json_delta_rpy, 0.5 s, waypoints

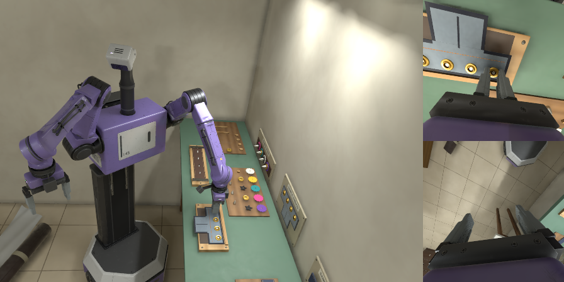R 360 -466 335, 0 0 -100, 0 100 0, 94. L 517 160 43, 0 0 -100, -79 61 0, 19. Base. Camera 1165 -666 1099, -55 63 -55, 69 72 12

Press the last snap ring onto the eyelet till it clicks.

{"right": {"position": {"x": 0.0, "y": 0.1, "z": 0.0}}, "left": {"position": {"x": 0.1, "y": -0.2, "z": -11.7}}, "base": {"forward": 0.1, "left": 0.0, "turn_left": 0.0}}
